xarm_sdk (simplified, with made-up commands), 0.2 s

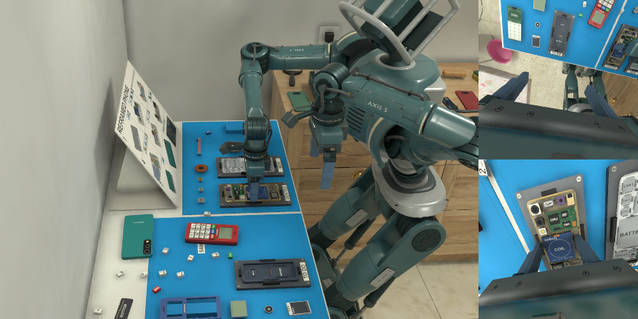R 382 13 27, 0 -1 -100, 0 -100 1, 62. L 277 311 319, 0 0 -100, 0 -100 0, 110. Base. Camera 556 1292 1032, -8 -82 -57, -100 8 3
right.set_servo_cartesian([382.1, 13.2, 27.1, 179.7, -0.1, -0.2])
right.set_gripper_position(476)
left.set_servo_cartesian([276.7, 311.3, 319.3, 180.0, 0.0, 0.0])
left.set_gripper_position(850)
base.move(0.0, 0.0, 0.0)

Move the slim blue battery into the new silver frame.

right.set_servo_cartesian([382.2, 13.1, 27.2, 179.7, -0.1, -0.2])
right.set_gripper_position(402)
base.move(-0.1, -0.1, 0.0)
